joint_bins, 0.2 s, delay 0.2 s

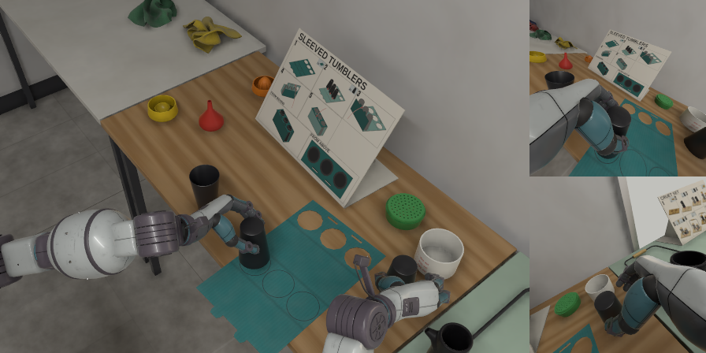R joints 66 27 -25 96 10 -67 94, 942 -215 114, 58 48 -66, 65 -76 1, 77, tips 21 10 153, 30 107 154, 6 107 154. L joints 62 34 -39 118 9 -76 108, 791 96 106, 50 -55 -67, -74 -67 0, 52, tips 22 -21 153, 30 -91 154, 5 -96 154. Torso joints 411. Base. Camera 287 -484 1125, 46 50 -73, 73 -68 0

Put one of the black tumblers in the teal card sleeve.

129 123 126 120 124 133 128 138 128 132 128 128 124 128 128 124 128 127 127 127 127 126 128 127 82 128 139 130 128 121 129 128 122 129 128 128 128 128
